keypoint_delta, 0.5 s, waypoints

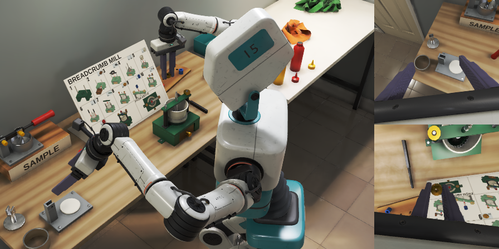R -57 1038 1572, 0 100 2, -84 1 -54, 24. L -335 979 934, -63 76 14, 22 0 98, 102. Base. Camera 1231, 1 64 77, 100 -2 0

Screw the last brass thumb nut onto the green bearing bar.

R498492358470500505532499488 L500500500 B500500500
